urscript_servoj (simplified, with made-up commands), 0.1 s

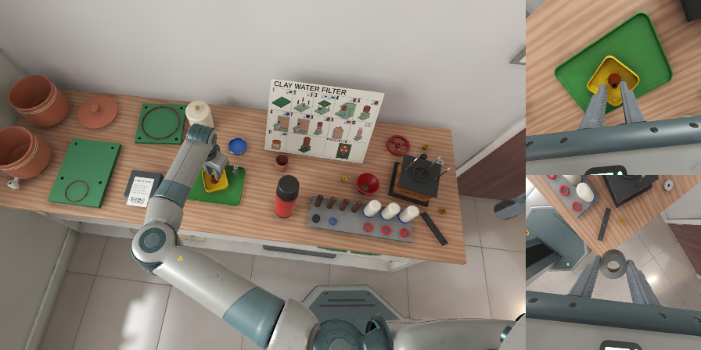R joints 109 63 -90 137 108 -95 40, 403 -292 978, 0 0 -100, 57 -82 0, 49. L joints 77 64 -87 81 85 -80 -14, 611 545 757, 0 0 -100, 52 85 0, 25. Torso joints 611. Base. Camera 140 375 1827, 40 0 -92, -1 -100 0
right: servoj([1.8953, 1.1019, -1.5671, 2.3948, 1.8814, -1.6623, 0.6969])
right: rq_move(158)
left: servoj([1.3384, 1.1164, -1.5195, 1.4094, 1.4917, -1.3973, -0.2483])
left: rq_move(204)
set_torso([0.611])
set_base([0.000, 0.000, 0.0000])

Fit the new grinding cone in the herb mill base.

right: servoj([1.8968, 1.1014, -1.5660, 2.3933, 1.8836, -1.6637, 0.6962])
right: rq_move(178)
left: servoj([1.3785, 1.0625, -1.5042, 1.4370, 1.4889, -1.4574, -0.3533])
left: rq_move(192)
set_base([0.000, 0.000, -0.0001])
